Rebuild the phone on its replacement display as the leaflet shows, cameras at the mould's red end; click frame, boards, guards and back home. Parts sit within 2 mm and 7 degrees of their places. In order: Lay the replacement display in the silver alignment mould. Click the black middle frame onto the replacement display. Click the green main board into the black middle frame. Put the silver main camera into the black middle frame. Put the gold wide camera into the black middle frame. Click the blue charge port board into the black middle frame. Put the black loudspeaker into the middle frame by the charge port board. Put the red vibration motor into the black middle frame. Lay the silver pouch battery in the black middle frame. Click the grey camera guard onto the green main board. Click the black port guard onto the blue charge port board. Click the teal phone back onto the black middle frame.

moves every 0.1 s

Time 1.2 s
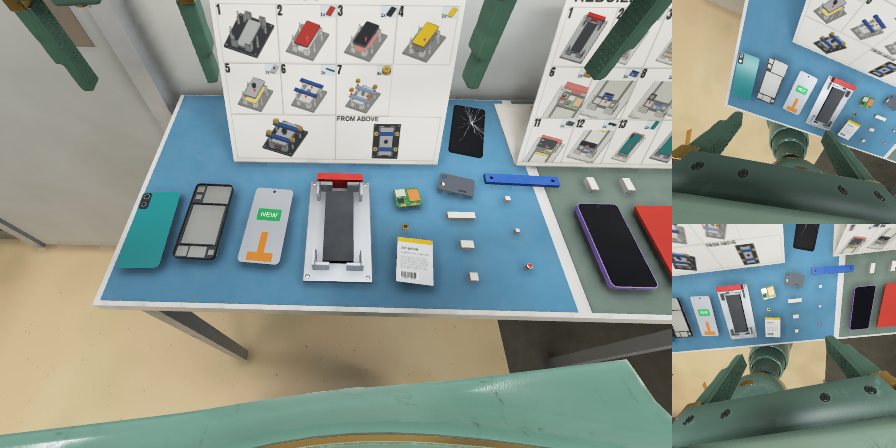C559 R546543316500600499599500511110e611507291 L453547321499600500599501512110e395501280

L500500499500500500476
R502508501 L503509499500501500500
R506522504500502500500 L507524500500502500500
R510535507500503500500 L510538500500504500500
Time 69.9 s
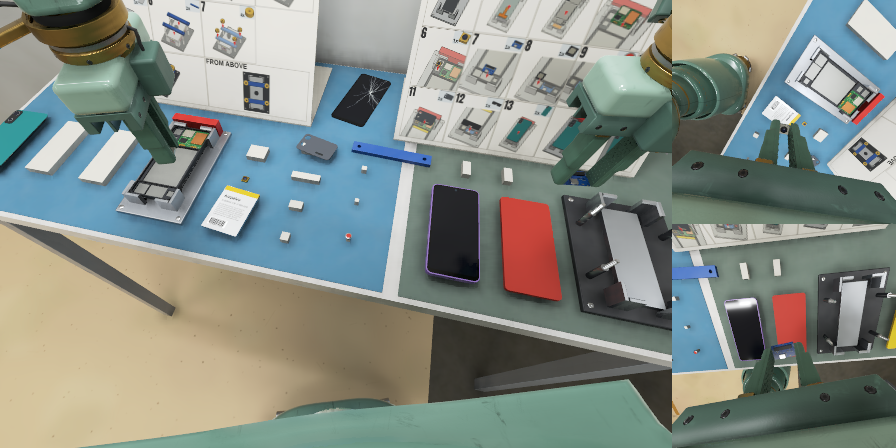C559 R569568306500600499600500493029e633523270 L449568316500600500486500599013e402485270

B505514495
B503510496
B505518494
B508532489
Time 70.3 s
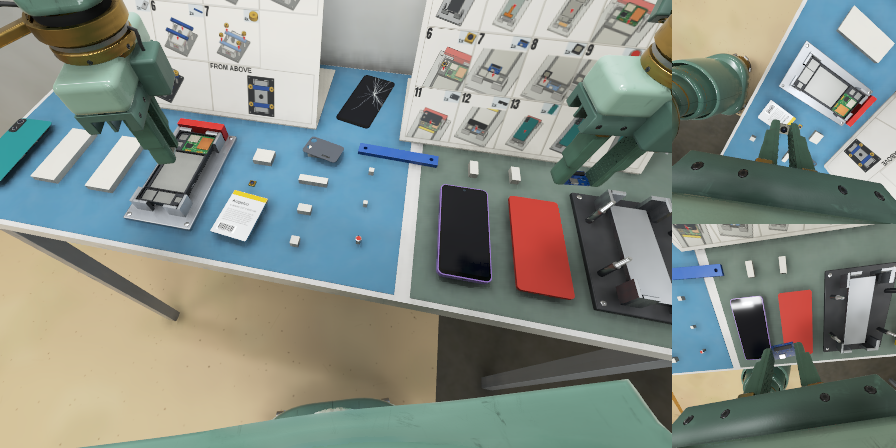C559 R568568306499600499600501493029e631524271 L448567316499600501486499599013e400485270

B511544485
B514552482
B515555480
B515554481
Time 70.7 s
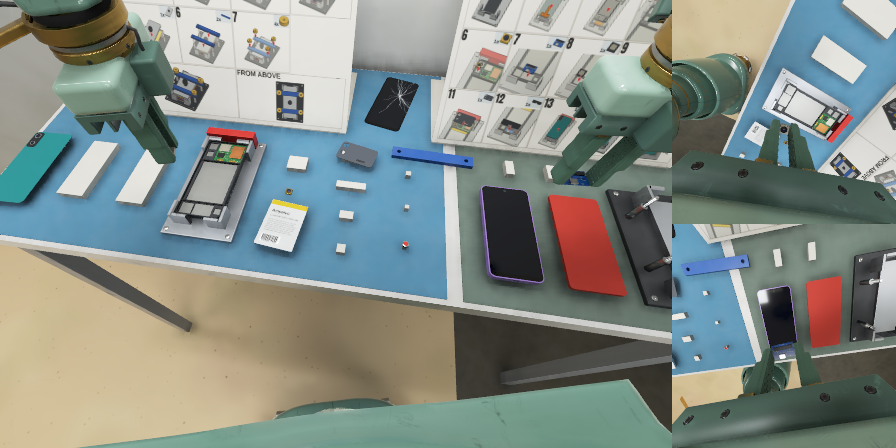C559 R568568306500600499600500493029e633523271 L449567316499600500486499599013e402485270

B513549483
B510539486
B507527491
hold
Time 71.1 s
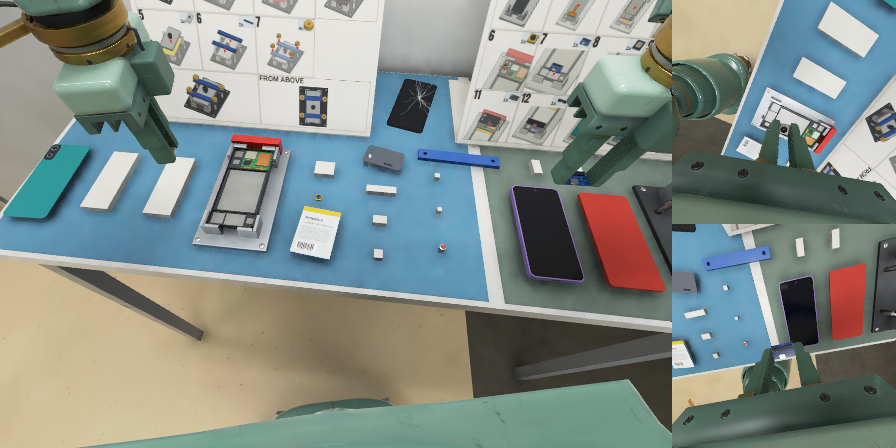C559 R568568306500600499600500493029e632523270 L449568316500600500486499599013e401485271

hold
hold
hold
hold
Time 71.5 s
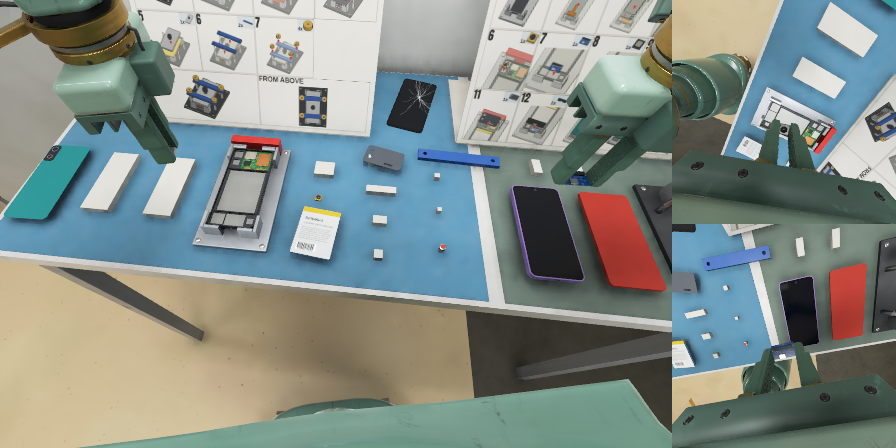C559 R568568306500600499600500493029e631523270 L449567316499600501486499599013e400485271

hold
hold
L504507510500503500500
L506516523500505500500
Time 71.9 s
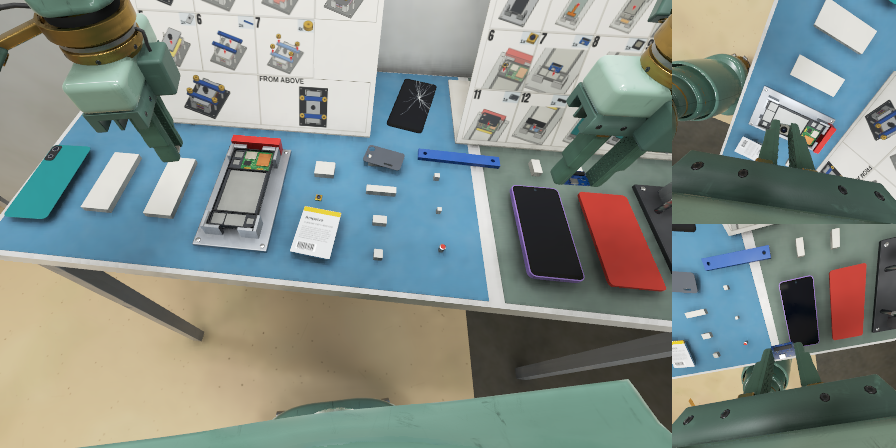C559 R568568306500600499600500493029e631524270 L450570320499600500489500599013e400486273

L509523532500507500500
L510525535501509500500
L510526536501509499500
L510527536501509499500
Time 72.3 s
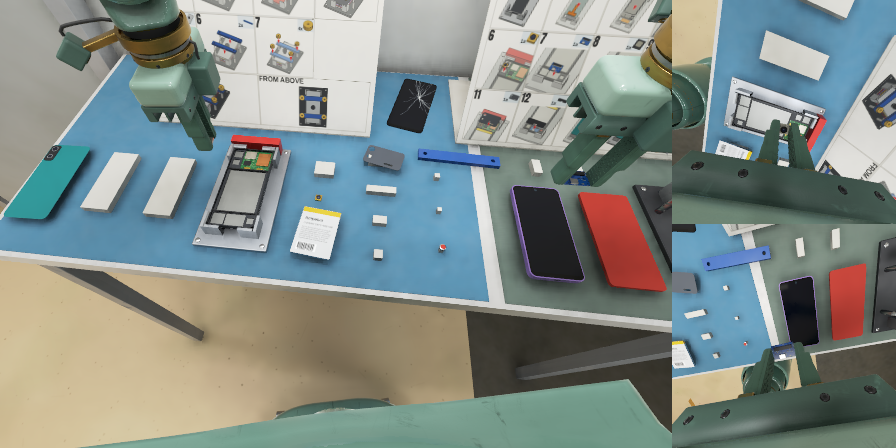C559 R568568306500600499600500493029e630523270 L453580334500600500501500600013e407496284

L510528534501508500500
L509527529501508500500
L505526519
L502523509
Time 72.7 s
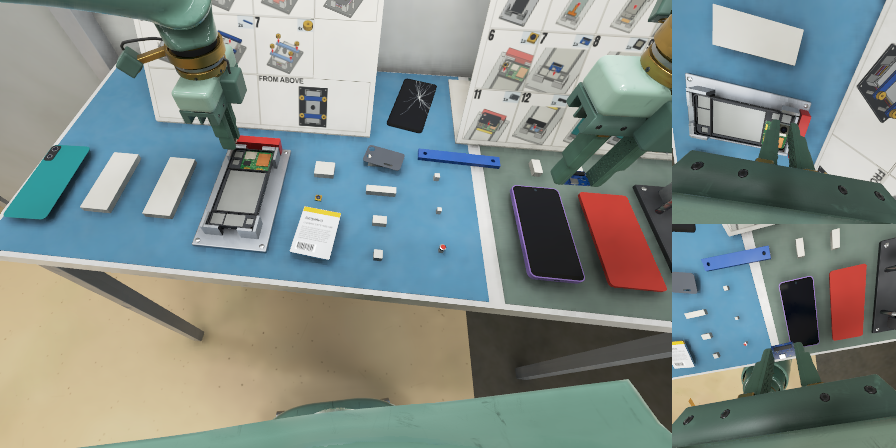C559 R568568306500600499600500493029e630523270 L456592345499600500509500600013e414508292

L501514503
hold
hold
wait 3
L499499500
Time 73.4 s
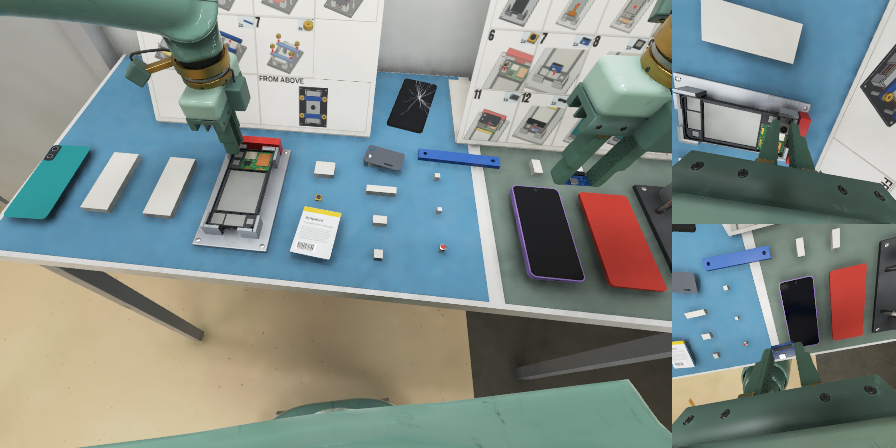C559 R568568306500600499600500493029e630523270 L457594345499600500509500600013e415510294

hold
hold
hold
L500506500
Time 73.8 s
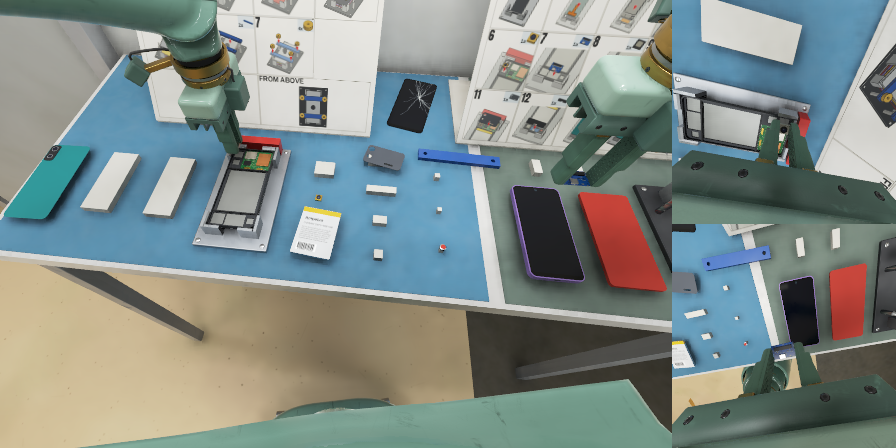C559 R568568306500600499600500493029e630523270 L456594346499600501509500600013e415510294

L501510499500501500500
L501508499
L500502500500500500514
L500500500500500500505
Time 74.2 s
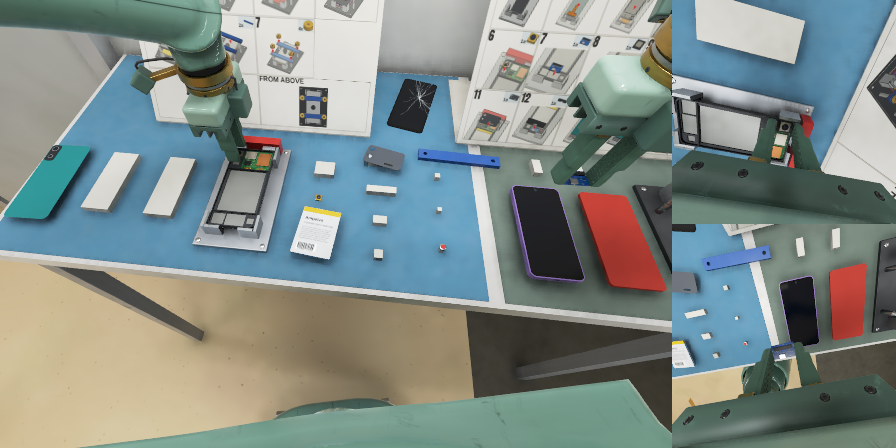C559 R568568306500600499600500493029e630524271 L457597345499600500510500599026e415512295

hold
hold
hold
hold
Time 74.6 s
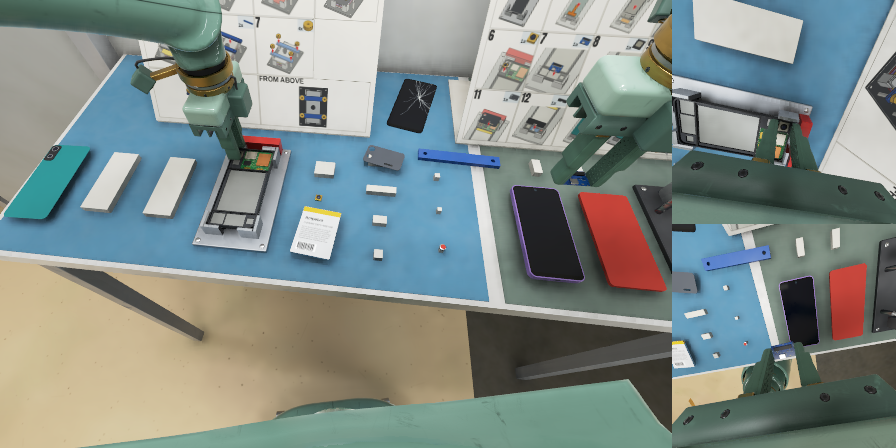C559 R568568306500600499600500493029e630523270 L457597346499600500510500599018e416512294

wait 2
L500499500
L500498499
L502497498
L504498496
L504499497
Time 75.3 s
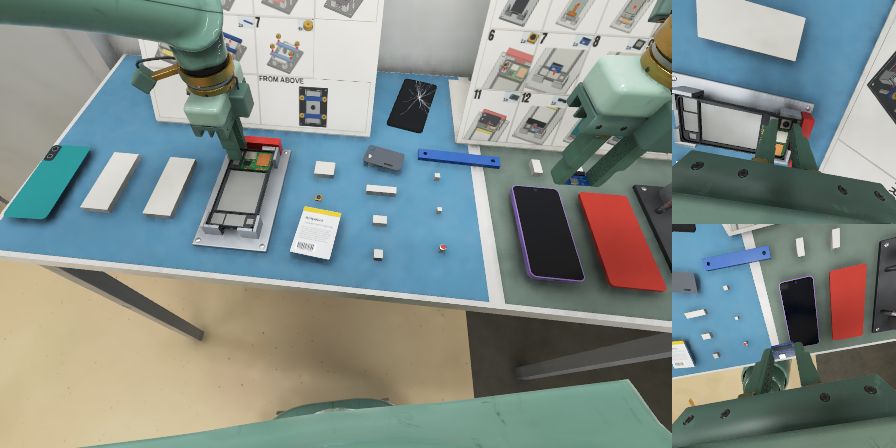C559 R568568306500600499600500493029e630523270 L458596345499600500510500599018e416512294

hold
hold
L500500499500500500482
hold
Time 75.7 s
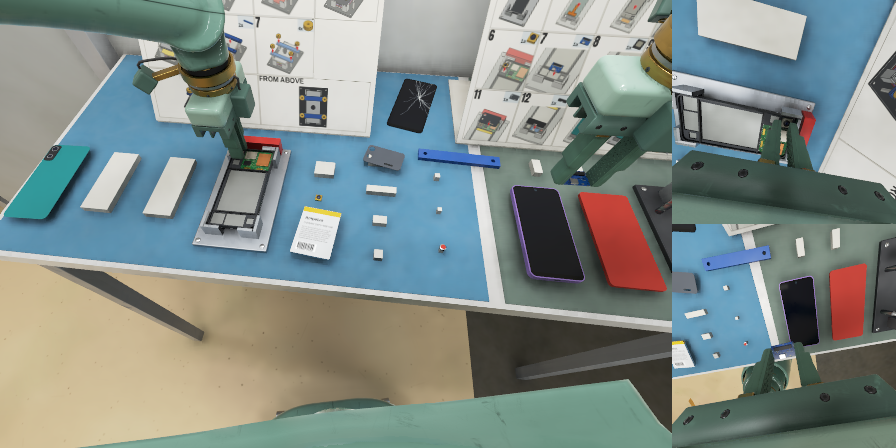C559 R568568306500600499600500493029e630523270 L458597345499600500510500599000e416512294

hold
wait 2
L500502500
L500505500
L501504501
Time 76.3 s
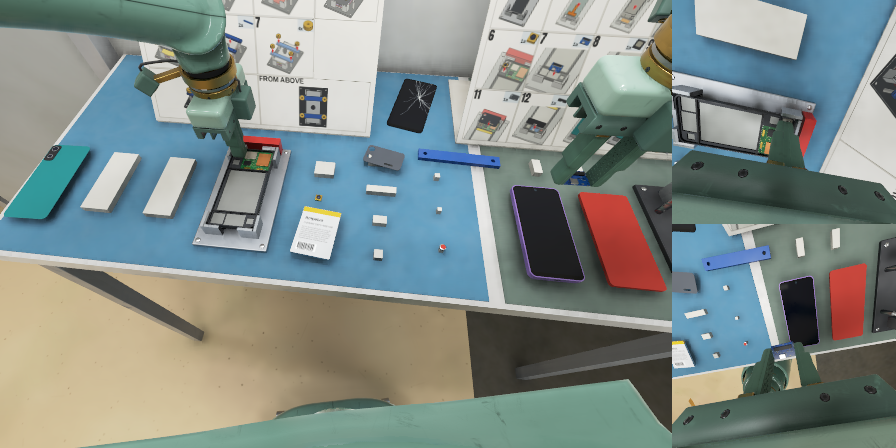C559 R568568306500600499600500493029e630523270 L458598345499600500510500599000e416512294

L503502502
hold
hold
L498500500
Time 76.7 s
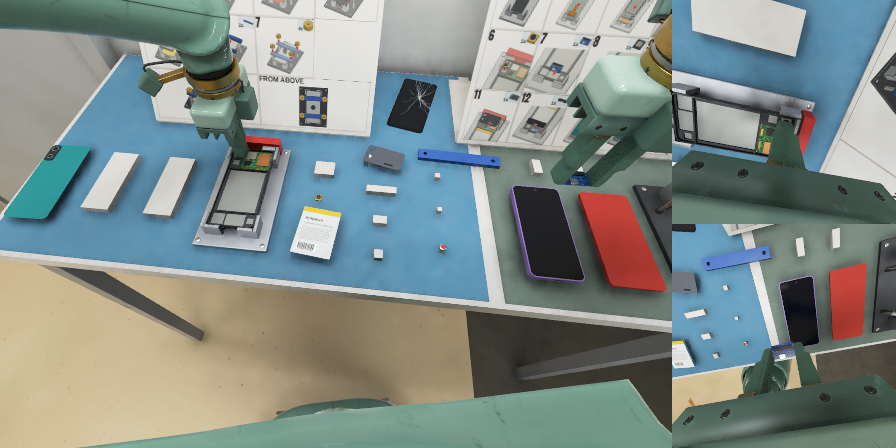C559 R568568306500600499600500493029e630523270 L459598345499600500510500599000e417513295

L495500500
L495501498
L498501495
L501500495
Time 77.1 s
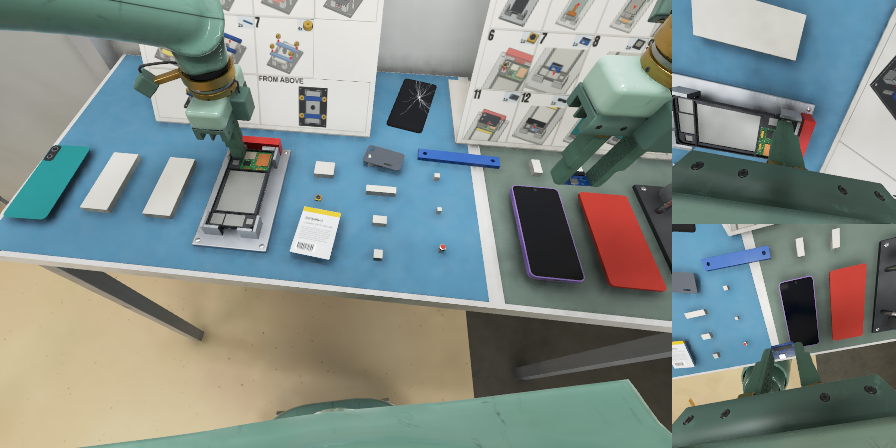C559 R568568306500600499600500493029e630523270 L457598345499600500510500599000e415512294

L504501497
L503501499
L500501501
hold
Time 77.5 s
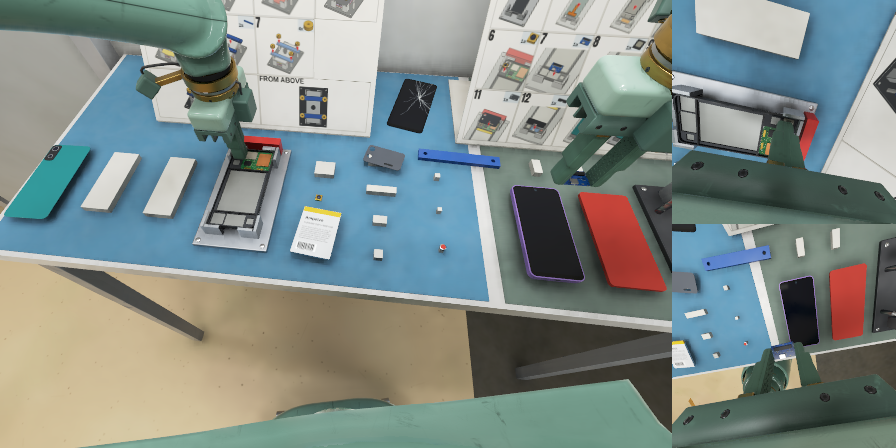C559 R568568306500600499600500493029e630523270 L458598344499600500510500599000e416512295

L499501501
hold
hold
L506489497
L514479493500500500520
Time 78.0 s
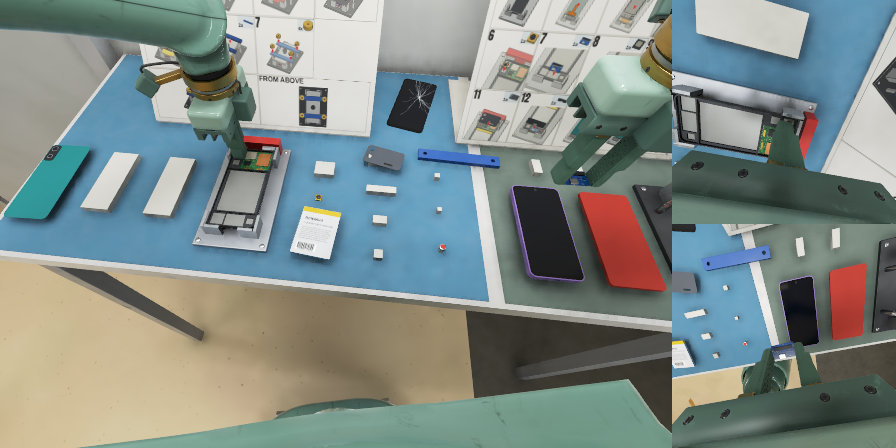C559 R568568306500600499600500493029e631523270 L459597344499600500510500599000e416511294

L527482485500501500500
L538492478
L544498476500502500500
L545499476
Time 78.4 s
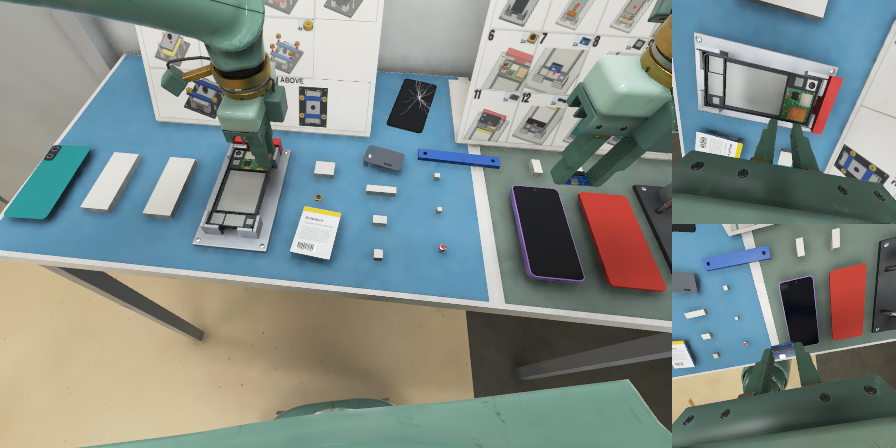C559 R568568306500600499600500493029e630523270 L474592336499600500512500599020e423506295

L544500475500502499500e530490503
L542501476e530493502
L531508482499501500500
L519514489
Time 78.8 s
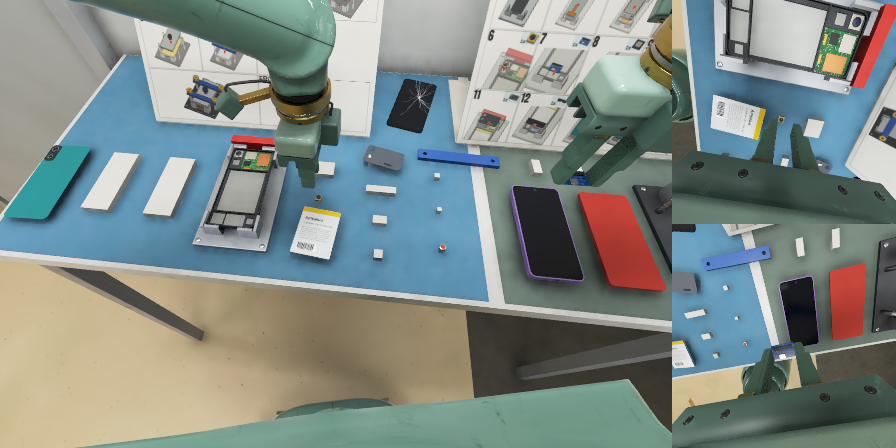C559 R568568306500600499600500493029e630523270 L490594327499600500514500599020e436504296

L509511495
hold
hold
hold
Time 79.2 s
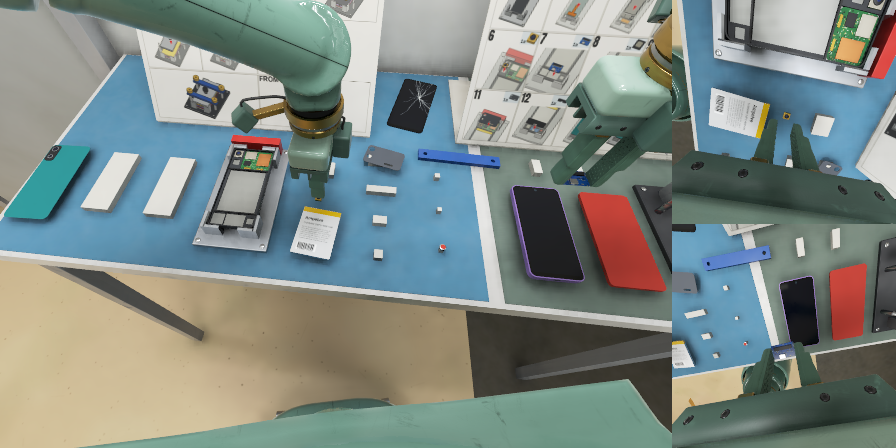C559 R568568306500600499600500493029e630523270 L493596326499600500514500599020e438506297

L500510501501500500504
L499521502501499500500
L499522502
L500516501
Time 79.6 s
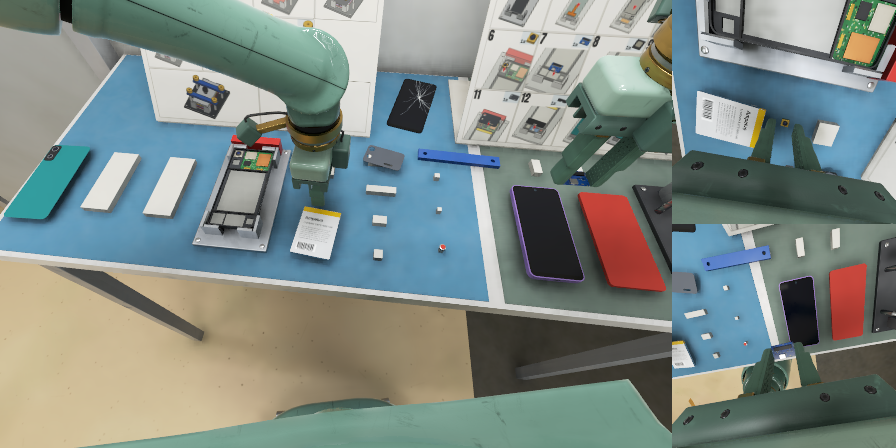C559 R568568306500600499600500493029e630523270 L493603327499600500513500599024e439510298

L500508499500500499500
hold
L499501499
hold
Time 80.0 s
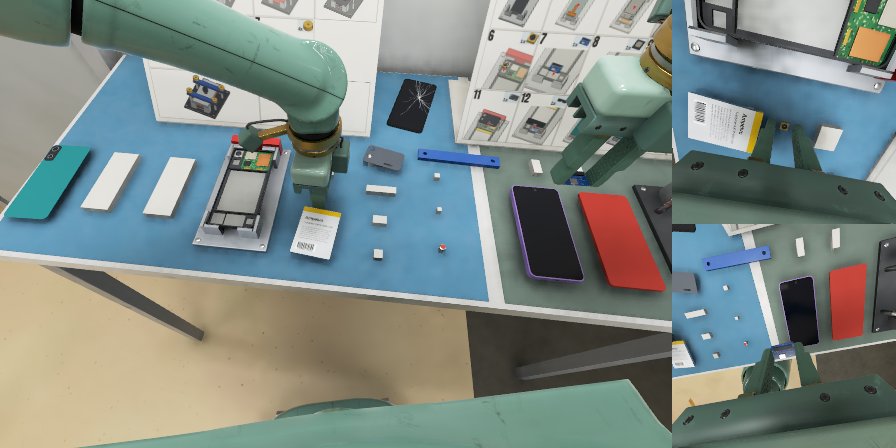C559 R568568306500600499600500493029e630524270 L493605327500600500513500599024e439511298

L499501499500500500497
hold
L499501499500500500497
hold
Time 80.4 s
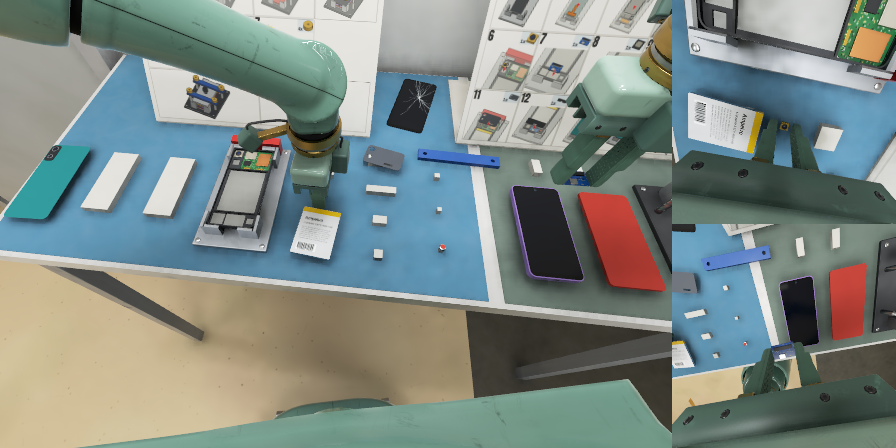C559 R568568306500600499600500493029e630524270 L493605327500600501513499599020e439511298

L500501499500500501497
hold
L500501500499500500497
hold
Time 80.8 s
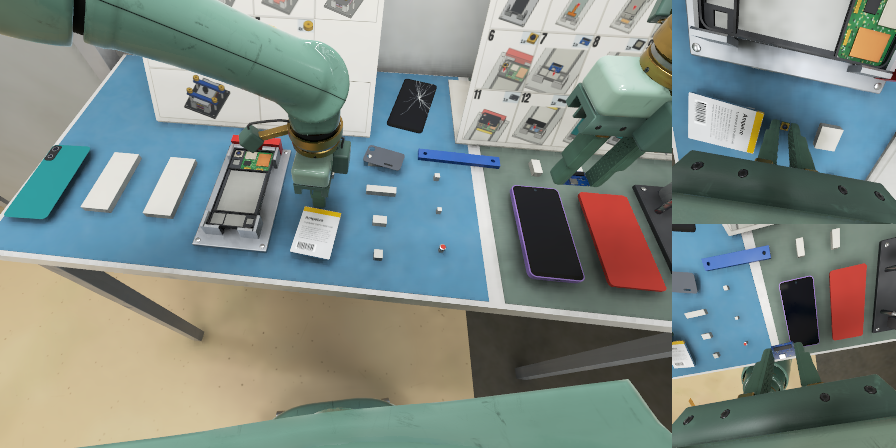C559 R568568306500600499600500493029e630524270 L493605327499600500513500599014e439511298

L499501500500500500497
hold
L500501500500500500497
hold
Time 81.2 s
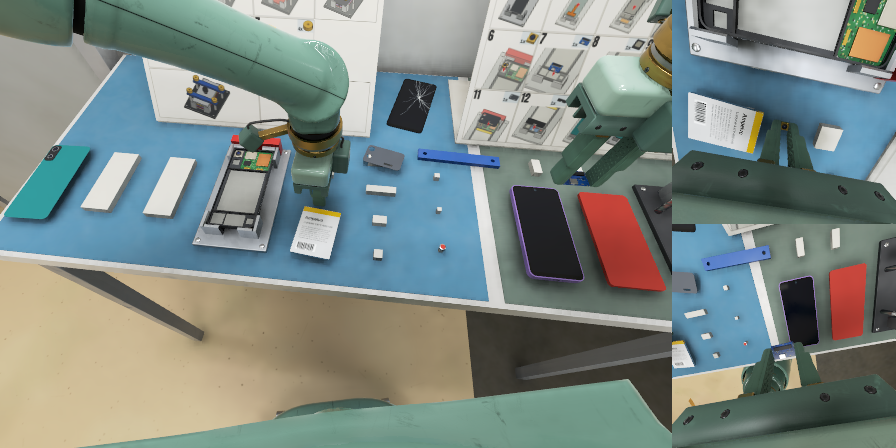C559 R568568306500600499600500493029e630524270 L493605327499600500513500599011e439511298

hold
hold
L499491499500500500497
L499480500
L496470501
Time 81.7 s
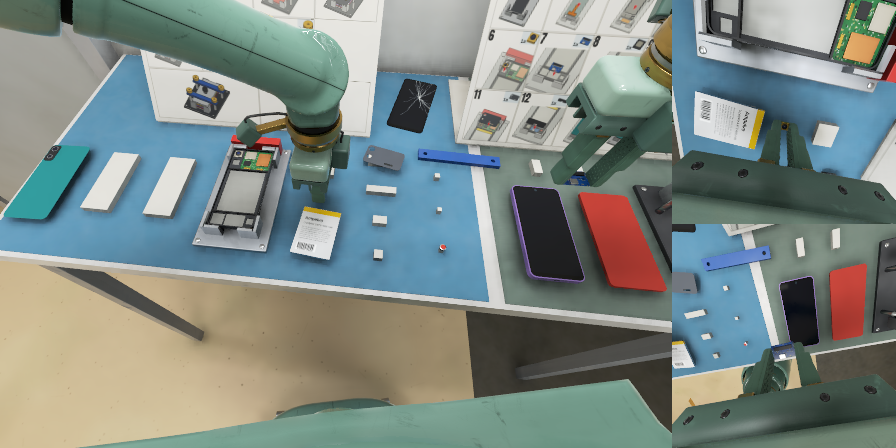C559 R568568306500600499600500493029e630523270 L493601327499600500513500599010e438509297

L490467503
L475478510
L462491515500499500500
L455498518500498500500
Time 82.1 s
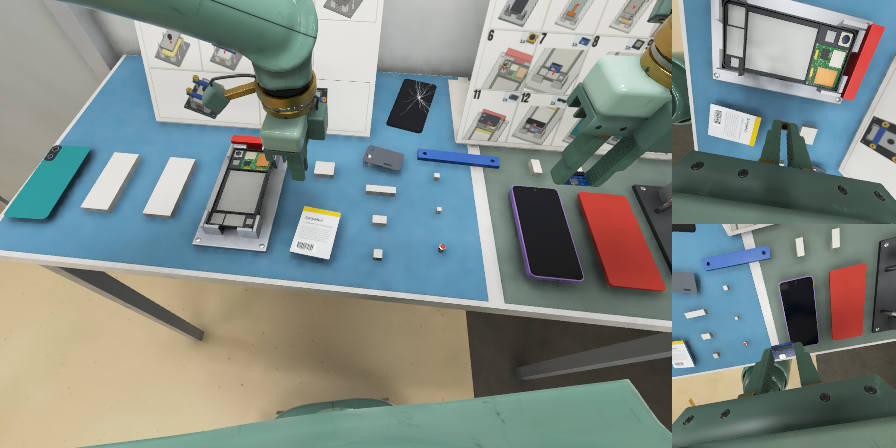C559 R568568306500600499600500493029e630524270 L483592331500600501513500599010e429504295

L455500518
L455500518500499500500
L457501517500499500500
L465506514
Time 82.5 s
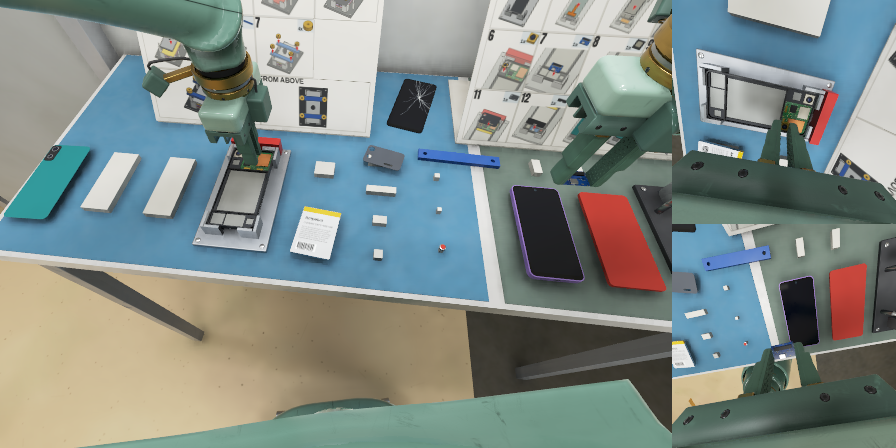C559 R568568306500600499600500493029e631524270 L464592338500600500511500599010e416507293

L476510509
L488507505500499501500
hold
hold
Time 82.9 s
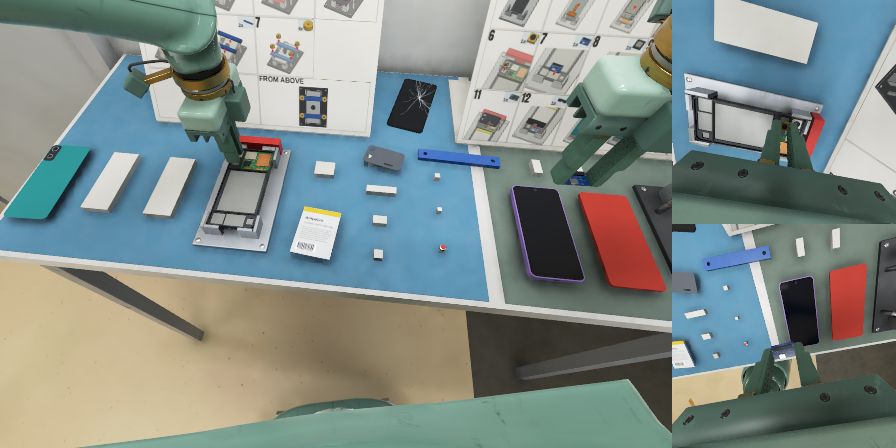C559 R568568306500600499600500493029e630523270 L457595341500600500510500600010e413509292

hold
L500505500
L500510500
L500508499
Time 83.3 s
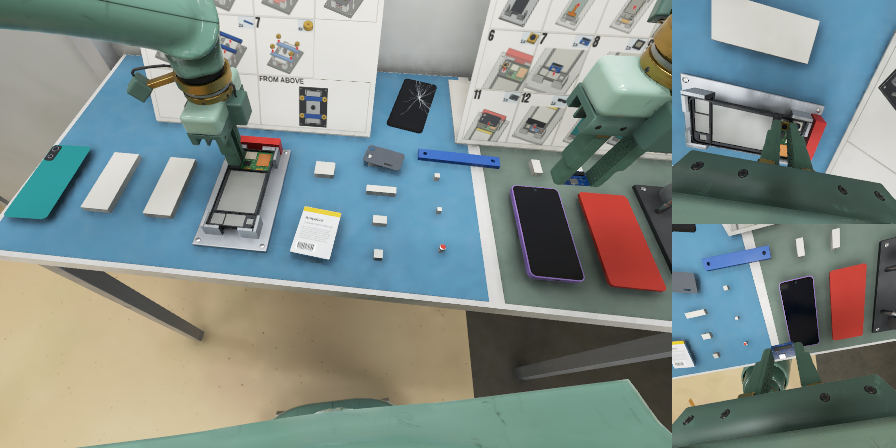C559 R568568306500600499600500493029e630523270 L457597341499600500510500600010e414511293

L500502499500500500506
hold
hold
hold
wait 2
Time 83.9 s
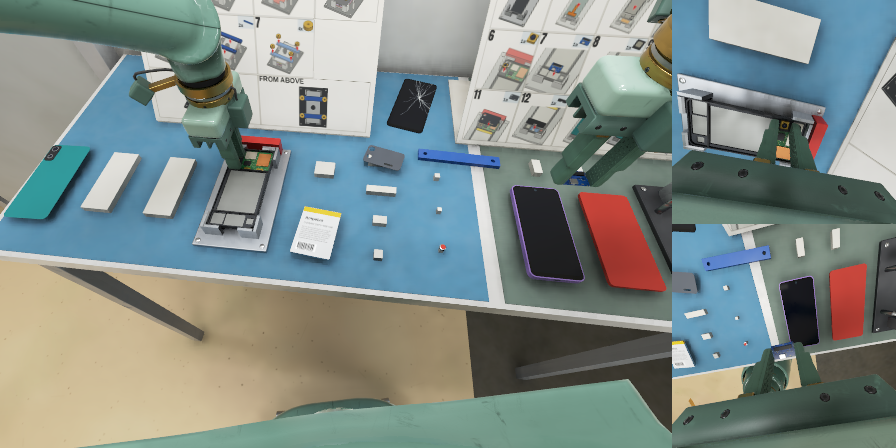C559 R568568306500600499600500493029e630523270 L457598341499600500510500600016e414511293

L500497500
L500494499
L500495498
L500498497
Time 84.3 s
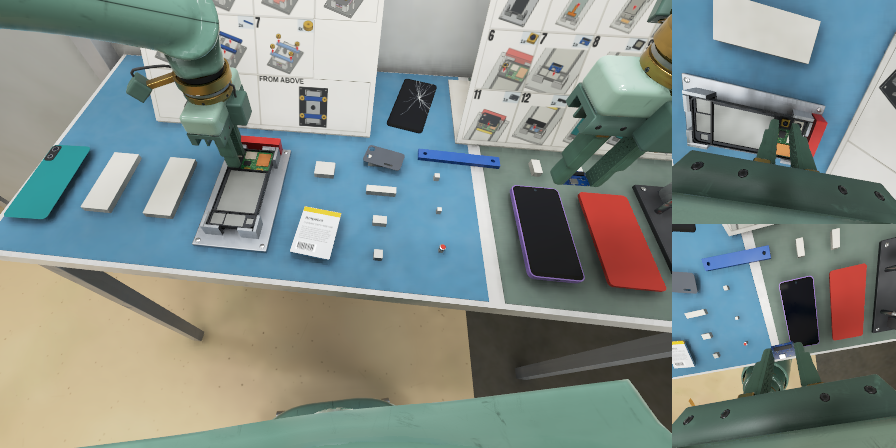C559 R568568306500600499600500493029e630523270 L457597341499600500510500600016e413510293

hold
hold
L500499499500500499484
hold
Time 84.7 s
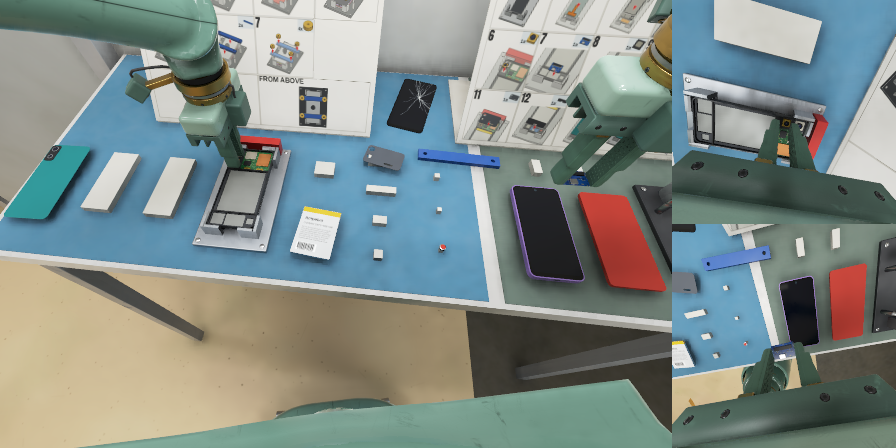C559 R568568306500600499600500493029e630523270 L457596340500600500510500600000e413510293

L500500499500500500500
hold
hold
L500502499
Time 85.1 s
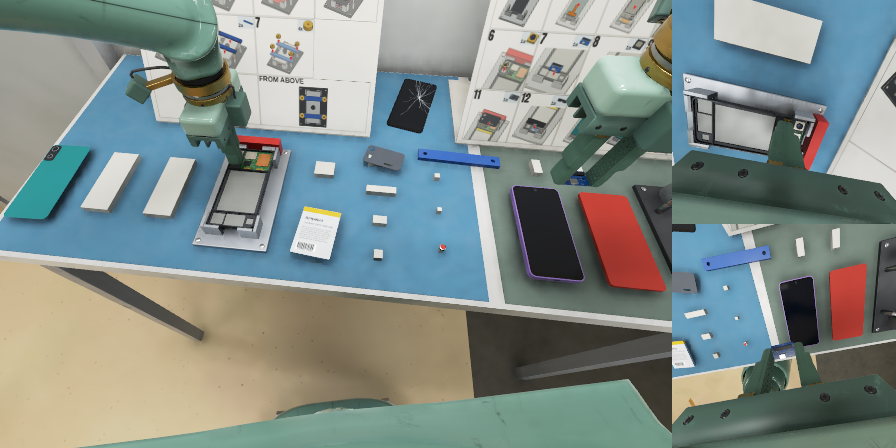C559 R568568306500600499600500493029e630523270 L457597340500600500510500600000e413510293

L500505500
L501505501
L503502502
hold
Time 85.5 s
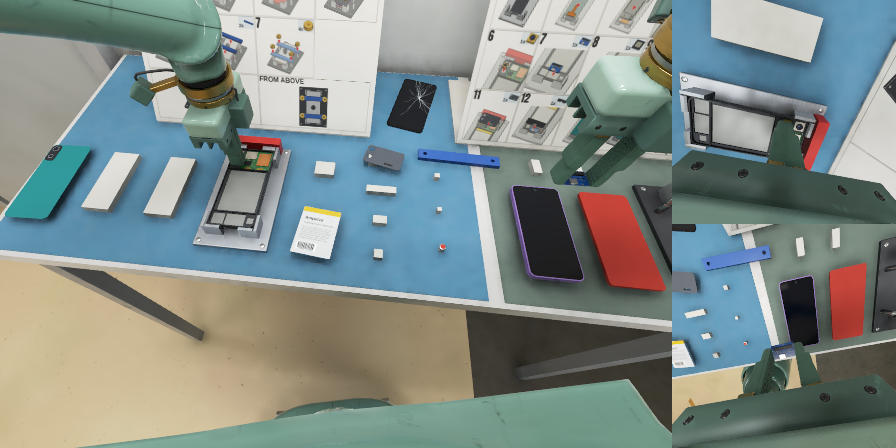C559 R568568306500600499600500493029e631524270 L458598341500600500510500600000e414511293

hold
L498502501
L496501500
L496501498
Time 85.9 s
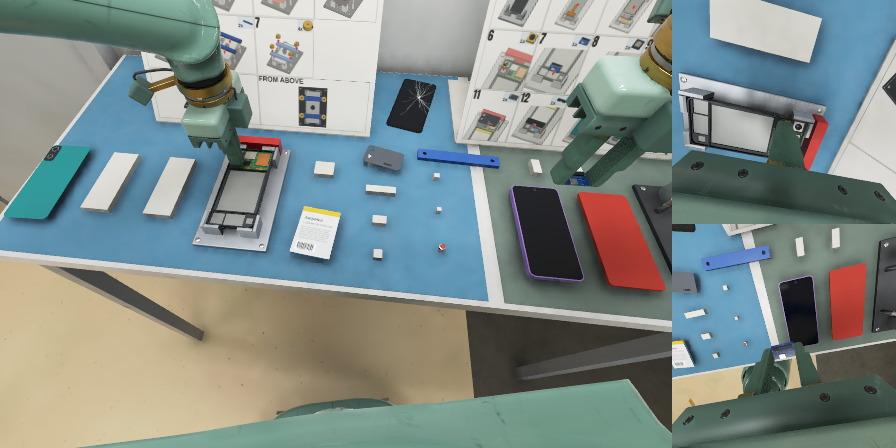C559 R568568306500600499600500493029e630524270 L457598341500600500510500600000e413511293

L497502496
L501502495
L503502496
L502502499
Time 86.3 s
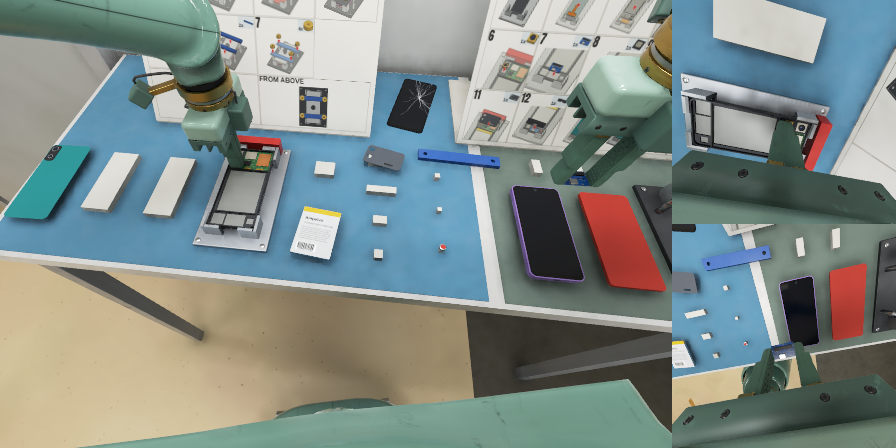C559 R568568306500600499600500493029e631524270 L458598340500600500510500600000e413511293

L500501502
L499501502
hold
hold
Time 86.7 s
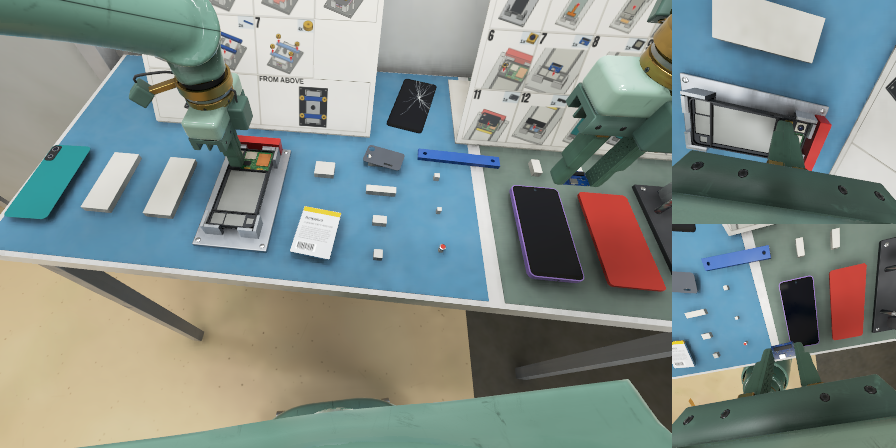C559 R568568306500600499600500493029e630524270 L457598340500600500510500600000e413511293

L496489499500502500500
L491477498500506500540
L486477495501511500540
L481485493501516500540
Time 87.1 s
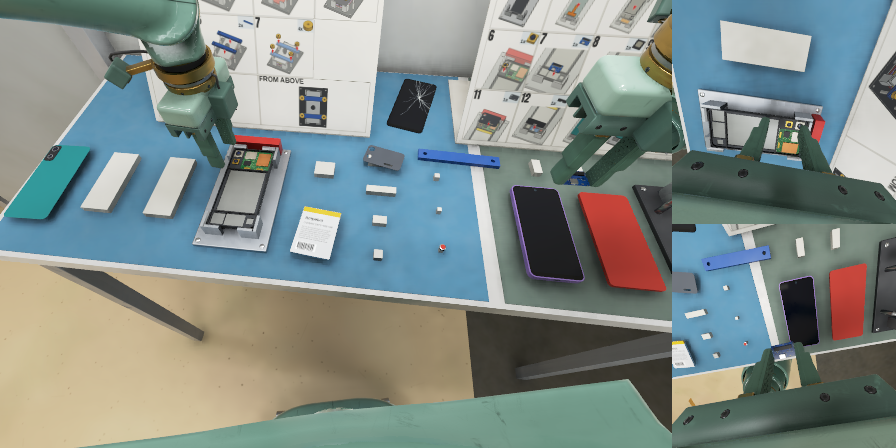C559 R568568306500600499600500493029e630523270 L453591339500600501522500598054e409508290

L478489493500519500540
R497500500 L477490492499519500531e480497488
R485502500 L477490491500518500500
R471505500 L477490491500518500500
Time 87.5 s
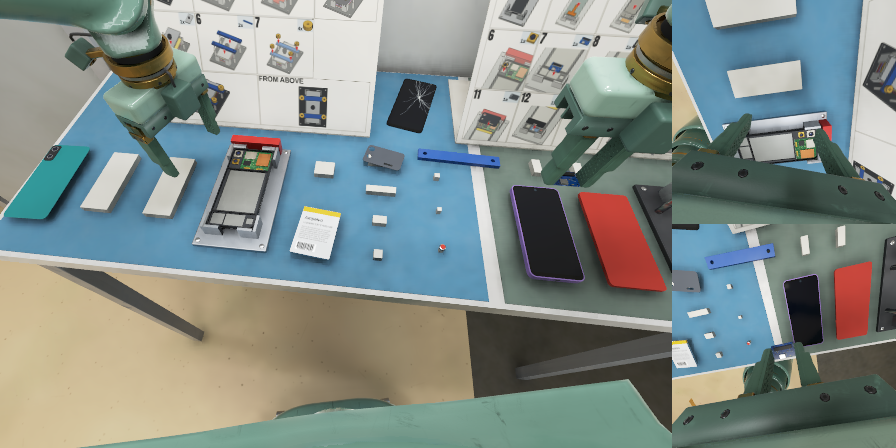C559 R564569306500600499600500492029e629523273 L443586335500600501548499588087e399506285

R459507501 L477491492500519500500
R452509502 L477491492500519500500
R449510502 L477491492500518501500
R448510502 L477491492500518501500
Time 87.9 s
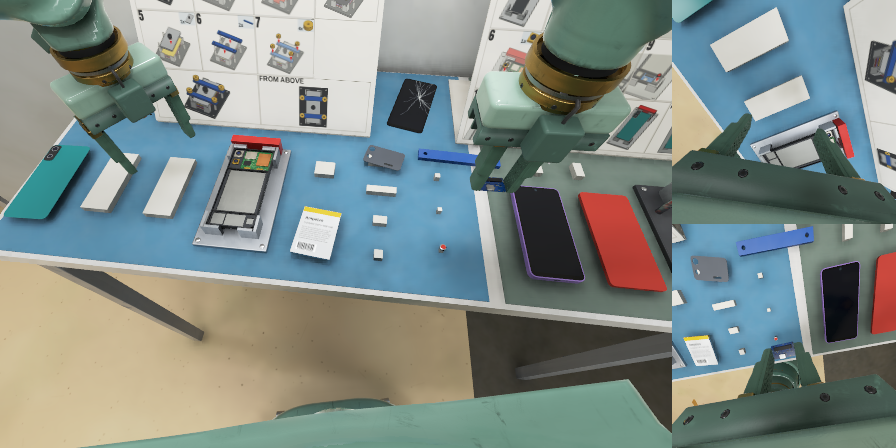C559 R544573307501600499600499493029e617522290 L433583332500600501570500571087e391507278

R448509502 L477490492500519500500
R448509502 L476490492500519500500
R448510501 L477491492500518500500
R448510501500501501500 L477491492500518501500
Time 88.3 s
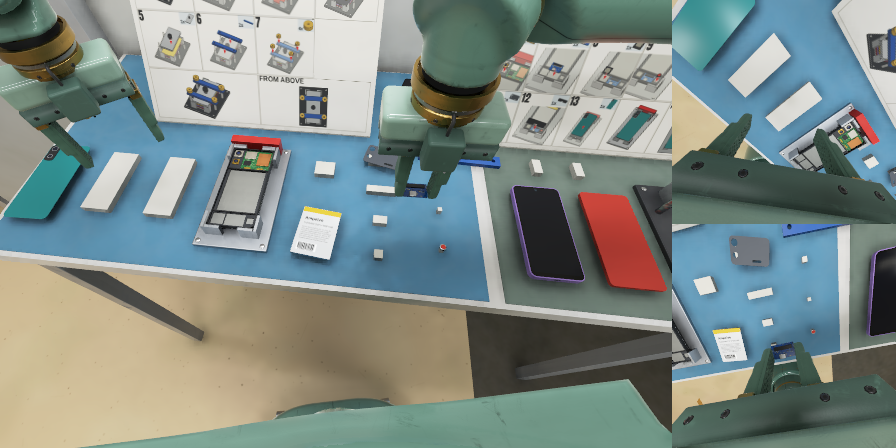C559 R522577308501600499600499492029e597524304 L423579328500600501587499549087e383509271

R448510502 L477491491500518501500
R448510503 L477490491500518500500
R448509502 L477490492499519500500
R448509502501500501500 L477491492499519501500
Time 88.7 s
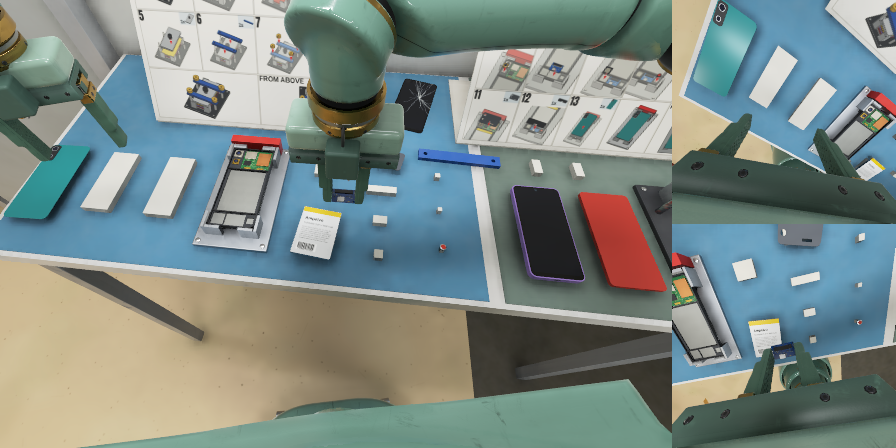C559 R500581308501600498600499492029e575526312 L414575325500600500597500522087e377511264

R449510503 L477491492500518501500
R449510503 L477490491500518500500
R448509502e450509498 L478490492500518500500
R449510502e450510495 L480492493500516501500
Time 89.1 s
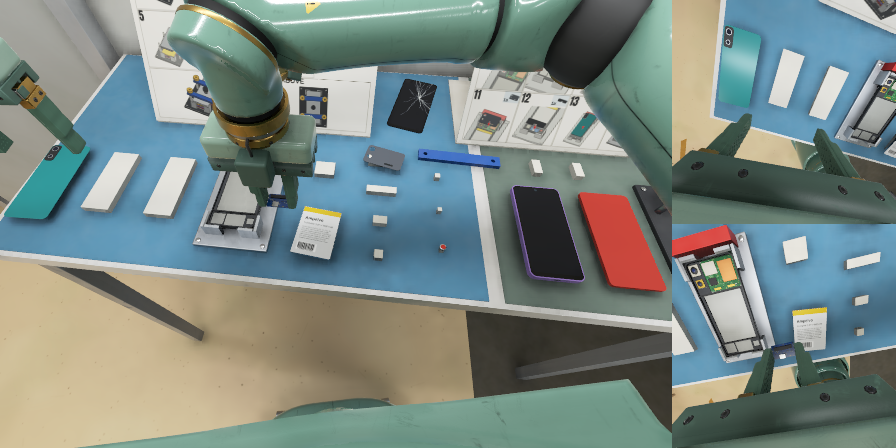C559 R478586309501600498600499492029e553529313 L404571322500600500600500495087e373513257

R451512503e452509492 L488495495500509501500
R455514503e456510489 L496498498500503500500
R470519502
R485522501
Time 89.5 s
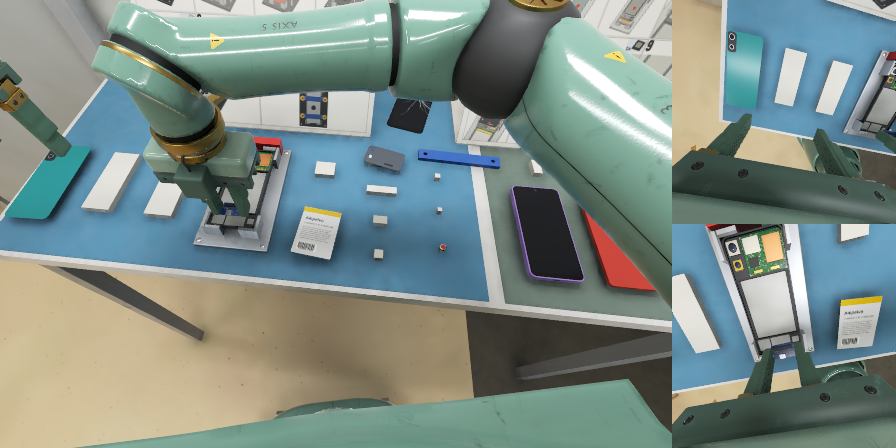C559 R462593310500600498600499492029e535533309 L402571321500600500599500490087e372514255

R496515501
R500505501
hold
hold
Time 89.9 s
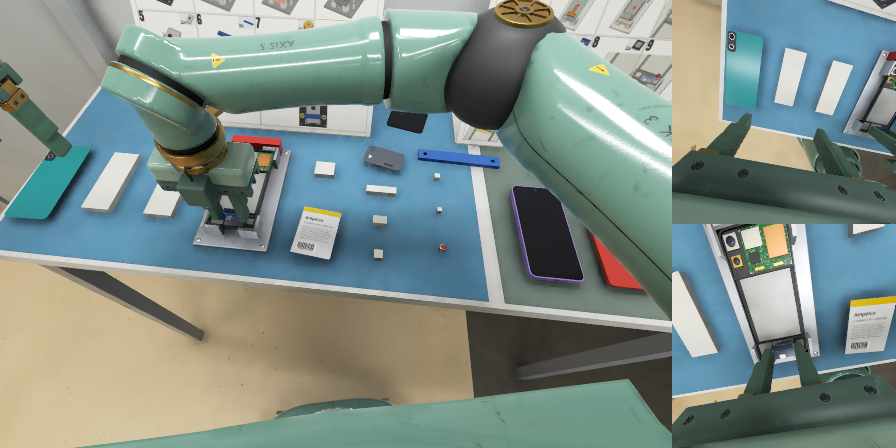C559 R461596310500600499600500492029e534536309 L402571321500600500600500490087e371514255

R501506500500501499500
R501511500500502499500
R500509500
R500502499501500500515
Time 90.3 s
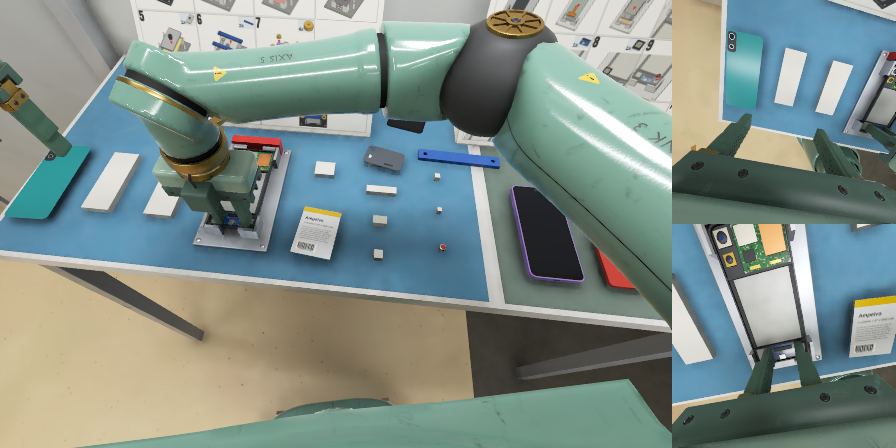C559 R461599310501600499599499490034e533538309 L402571321500600500600500490087e371514255

R500500499501500500505
R501500499500500500500
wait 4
R500499500
hold
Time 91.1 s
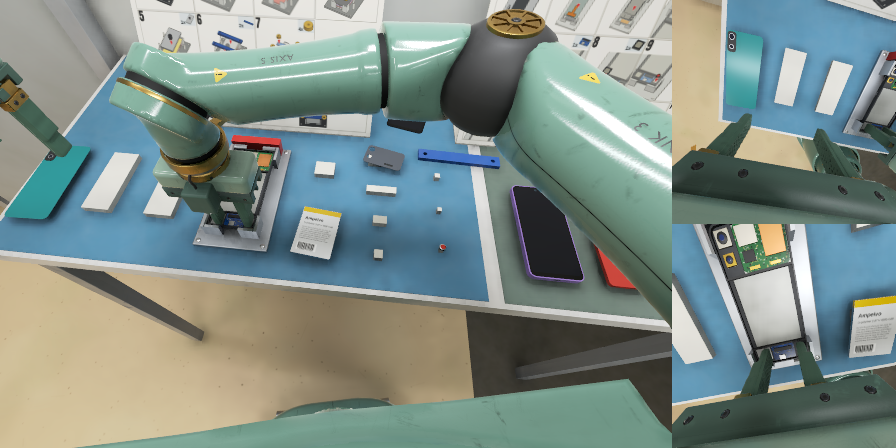C559 R461599310501600499599499490034e534538309 L402571321500600500600500490087e371514255

hold
hold
R500495500
R500492500
R500494500
